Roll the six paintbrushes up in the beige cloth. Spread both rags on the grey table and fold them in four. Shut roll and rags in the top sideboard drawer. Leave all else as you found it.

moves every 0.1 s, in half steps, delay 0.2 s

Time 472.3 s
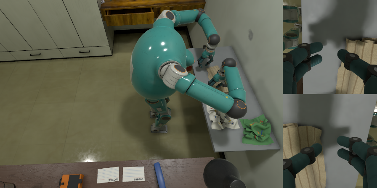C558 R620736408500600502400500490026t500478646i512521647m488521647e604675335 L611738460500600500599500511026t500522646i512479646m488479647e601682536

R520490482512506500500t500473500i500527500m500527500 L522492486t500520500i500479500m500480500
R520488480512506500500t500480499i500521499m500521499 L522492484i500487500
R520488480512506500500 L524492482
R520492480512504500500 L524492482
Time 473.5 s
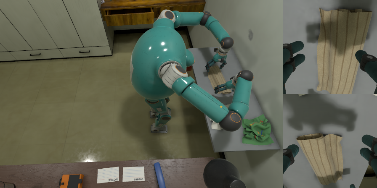C558 R632731397500596526400500499100t500440645i512558647m488558646e592673319 L627734448500600501599500511083t500551646i512451647m488451647e609679521

R518500482510500500500 L526500474
R516498482510500500500 L526500476
R516498482510500500500 L524502476
R518500482510500498500 L522502476
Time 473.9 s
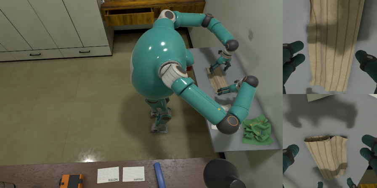C558 R636731393499594534400500499100t500440645i512558647m488558646e589674315 L633735442500600501599500511083t500551646i512451647m488451647e611679514

R518502482512500498500 L520506480
R518502484512500500500 L516514486
R516502486510500500500 L510520490
R514502488508500500500 L504524494
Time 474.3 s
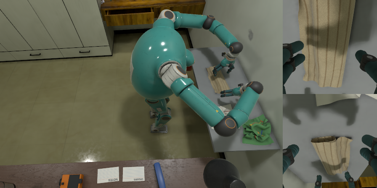C558 R640731389500591542400501499100t500440645i512558647m488558646e586674313 L638736438500600501599500511083t500551646i512451647m488451647e612679508

R512502488508500500500 L502528498
R510504490506500500500 L502530500
R508504492504500500500 L500530500
R506502494504500500500 L500528500
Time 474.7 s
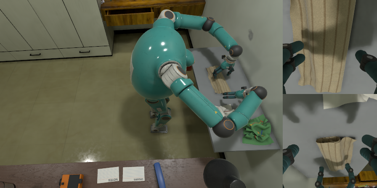C558 R643731386500588548400500498100t500440645i512558647m488558646e584676312 L639742437500600501599500511083t500551646i512451647m488451647e612681506

R504502496 L500526500
R504502496 L500524500
L500514500
R500500500
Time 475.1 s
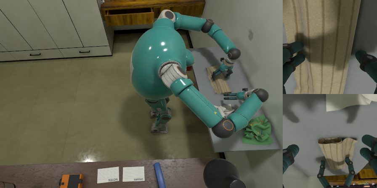C558 R644732385500587550400500498100t500440645i512558647m488558646e584677312 L639747437500600501599500511083t500551646i512451647m488451647e611684506

hold
hold
hold
hold
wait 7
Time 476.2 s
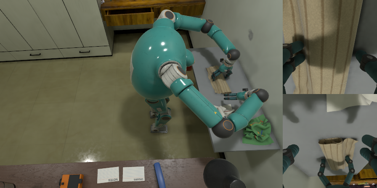C558 R644732385500587550400500498100t500440645i512558647m488558646e584677312 L639749437500600501599500511083t500551646i512451647m488451647e611685506

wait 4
L498502500t500495500i500503500m500502500
Lt500493500i500504500m500504500
Li500504500
L500502500t500498500i500505500m500504500
Li500505500m500504500
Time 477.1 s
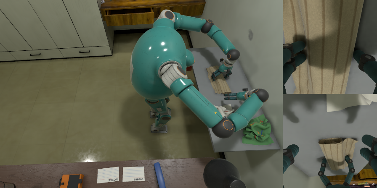C558 R644732385500587550400500498100t500440645i512558647m488558646e584677312 L639749437500600501599500511075t500546646i512453647m488453647e611685506

Lt500499500i500505500m500504500
Lt500497500i500505500m500504500
Lt500496500i500505500m500505500
Lt500495500i500505500m500505500
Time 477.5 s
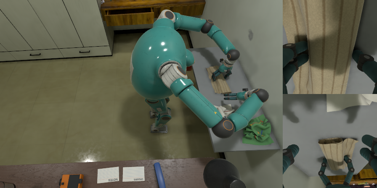C558 R644732385500587550400500498100t500440645i512558647m488558646e584677312 L639749437500600501599500511070t500545646i512458647m488457647e611685506

Lt500495500i500505500m500505500
Lt500495500i500505500m500505500
Lt500495500i500505500m500505500
Lt500495500i500505500m500505500
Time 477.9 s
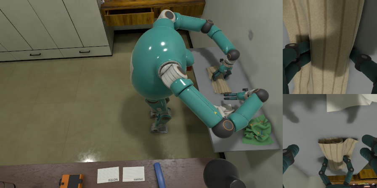C558 R644732385500587550400500498100t500440645i512558647m488558646e584677312 L639749437500600501599500511060t500540646i512463647m488462647e611685506

L500500500t500495500i500505500m500506500
Lt500495500i500506500
Lt500495500m500506500
Lt500499499i500506499m500506499
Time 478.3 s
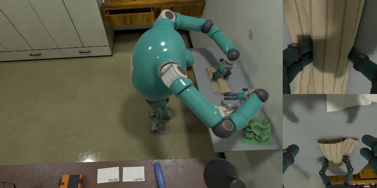C558 R644732385500587550400500498100t500440645i512558647m488558646e584677312 L639749437500600501599500511054t500537646i512466647m488466647e611685506

Li500506499m500507499
Li500506499
Li500505500m500506500
Lt500500501i500505500m500506500
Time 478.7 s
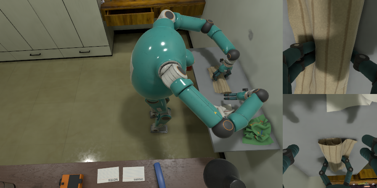C558 R644732385500587550400500498100t500440645i512558647m488558646e584677312 L639749437500600501599500511051t500538645i512470647m488470647e611685506

Li500505500m500506500
Li500506499m500506499
Lt500500499i500506499m500507499
Li500506499
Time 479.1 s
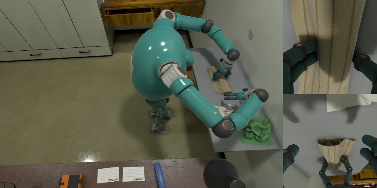C558 R644732385500587550400500498100t500440645i512558647m488558646e584677312 L639749437500600501599500511049t500540646i512474647m488473647e611685506

Li500505500m500506500
Li500505500m500505500
Li500505500m500505500
Li500505500m500506500
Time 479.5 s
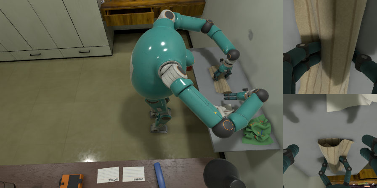C558 R644732385500587550400500498100t500440645i512558647m488558646e584677312 L639749437500600501599500511045t500540645i512479647m488478647e611685506

Li500505500m500506500
Li500505500m500506500
Li500506499m500507499
Li500506499m500507499
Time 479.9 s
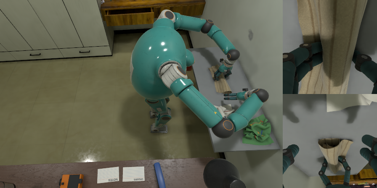C558 R644732385500587550400500498100t500440645i512558647m488558646e584677312 L639749437500600501599500511041t500541645i512483647m488483647e611685506

Lt500499500i500506499m500507499
Lt500499500m500507499
Lt500499500i500506500m500507499
Lt500499501i500506500m500508499
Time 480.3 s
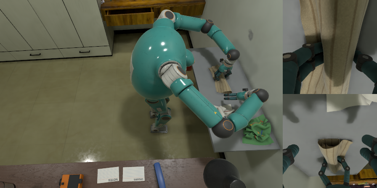C558 R644732385500587550400500498100t500440645i512558647m488558646e584677312 L639749437500600501599500511039t500543645i512487647m488487648e611685506

Lt500499501i500506500m500502499
Lt500499500i500508499
Lt500500499i500508499
Li500504498m500503499
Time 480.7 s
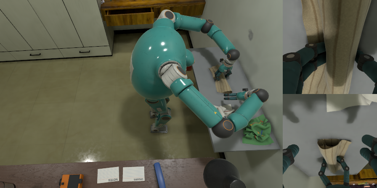C558 R644732385500587550400500498100t500440645i512558647m488558646e584677312 L639749437500600501599499511039t500546646i512490648m488489648e611685506

Lt500494500i500506497m500506498
Lt500489500i500509496m500509497
Lt500486499i500510495m500510496
hold
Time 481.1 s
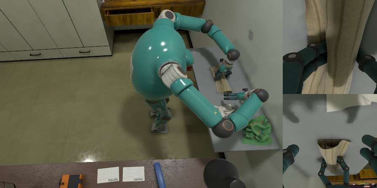C558 R644732385500587550400500498100t500440645i512558647m488558646e584677312 L639749437500600501599499511038t500547645i512492647m488491647e611685506

Lt500488499i500510496m500509497
hold
hold
Lt500488499
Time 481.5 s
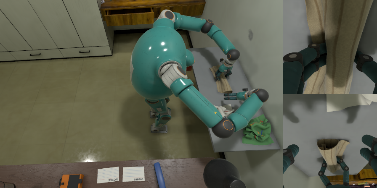C558 R644732385500587550400500498100t500440645i512558647m488558646e584677312 L639749437501600501599499511032t500543645i512495646m488493646e611685506

Li500510496
hold
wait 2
Lm500509496
hold
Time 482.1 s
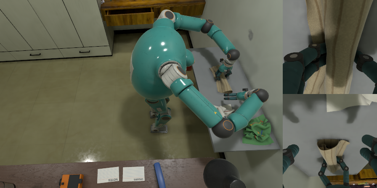C558 R644732385500587550400500498100t500440645i512558647m488558646e584677312 L639749437501600501599499511032t500543645i512495647m488494646e611685506

Lt500488499m500508497
Li500508497
Lm500506498
hold
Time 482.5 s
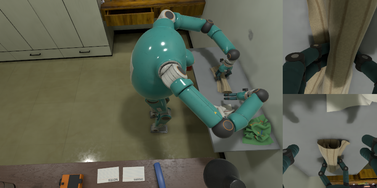C558 R644732385500587550400500498100t500440645i512558647m488558646e584677312 L639749437501600501599499511026t500541645i512498646m488497645e611685506

hold
hold
Li500509496
hold
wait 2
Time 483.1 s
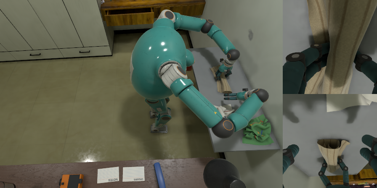C558 R644732385500587550400500498100t500440645i512558647m488558646e584677312 L639749437501600501599499511026t500541645i512498646m488497645e611685506

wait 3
Lm500506498
L500500500
L500494500498500502500
L500488502t500488499
L500484502m500507497
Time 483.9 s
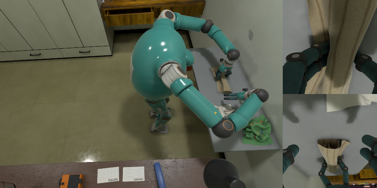C558 R644732385500587550400500498100t500440645i512558647m488558646e584677312 L639749437501600501599499511026t500541645i512498646m488498645e611685506

L500482500t500489499i500509497
L500480500500502500500t500490499i500508497m500507498
L500478500t500492499m500507498
L500478500t500492499
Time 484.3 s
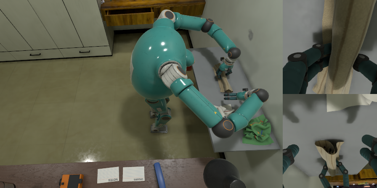C558 R644732385500587550400500498100t500440645i512558647m488558646e584677312 L639746437500600500599500511015t500534645i512503644m488501644e611684507

L500480502
L500480502
L500480502t500492498
L500482502
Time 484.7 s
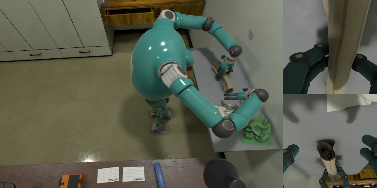C558 R644732385500587550400500498100t500440645i512558647m488558646e584677312 L639741437500600500599500510013t500532645i512503645m488502645e612681507

L500484502
L500484502
L500488502
L500494500
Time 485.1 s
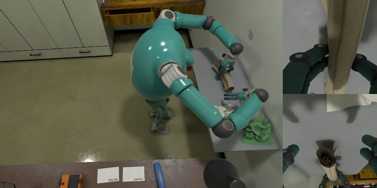C558 R644732385500587550400500498100t500440645i512558647m488558646e584677312 L639737438500600500599500510012t500531645i512503645m488502645e612679508

Lt500493499
hold
hold
hold
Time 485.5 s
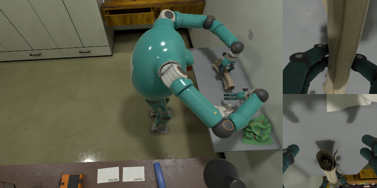C558 R644732385500587550400500498100t500440645i512558647m488558646e584677312 L639735438500600500599500510012t500531645i512503645m488502645e612679508

hold
hold
hold
hold
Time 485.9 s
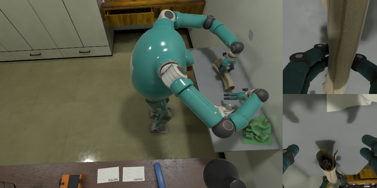C558 R644732385500587550400500498100t500440645i512558647m488558646e584677312 L639735438500600500599500510012t500531645i512503645m488502645e612679508

hold
hold
hold
hold
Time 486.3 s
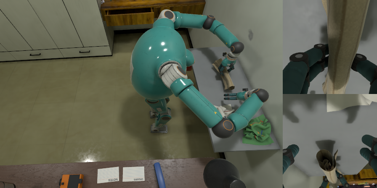C558 R644732385500587550400500498100t500440645i512558647m488558646e584677312 L639735438500600500599500510012t500531645i512503645m488502645e612679508

hold
hold
hold
hold
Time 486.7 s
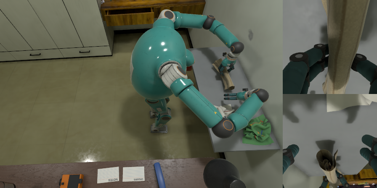C558 R644732385500587550400500498100t500440645i512558647m488558646e584677312 L639735438500600500599500510012t500531645i512503645m488502645e612679508

hold
hold
hold
hold
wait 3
